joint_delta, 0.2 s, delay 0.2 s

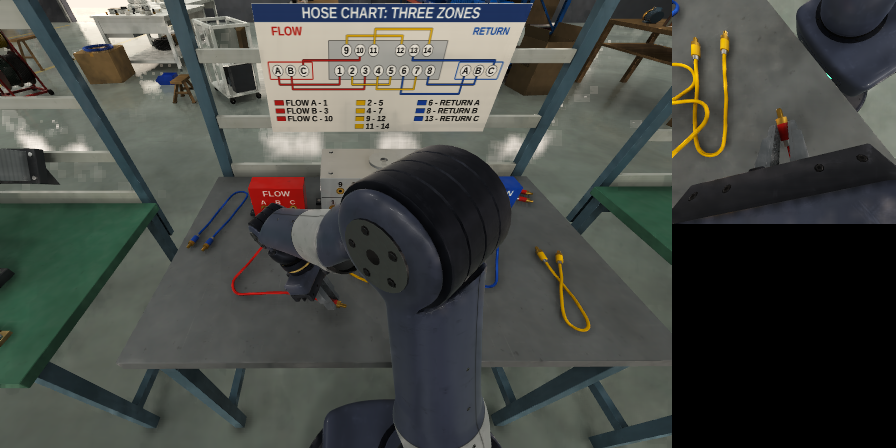R joints -40 27 95 -15 84 153, 338 163 49, -15 -47 -87, -95 30 1, 15. Torso joints 405. Base. Head 0 44. Camera 23 154 585, 72 0 -69, 0 -100 0

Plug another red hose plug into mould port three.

R532442466384489206486 B500500500 E499500
